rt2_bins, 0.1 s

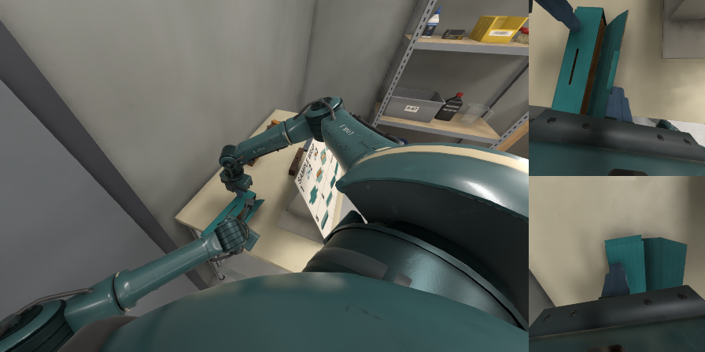R 501 -290 52, 5 -10 -99, -94 -35 -1, 0. L 360 -208 54, 36 -40 -84, -92 -27 -27, 0. Base. Head -42 44. Camera 89 -54 604, 54 -48 -69, -67 -74 0

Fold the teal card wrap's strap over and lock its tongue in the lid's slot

0 128 128 128 128 128 128 254 136 130 133 126 131 128 255 128 128 128 128 128
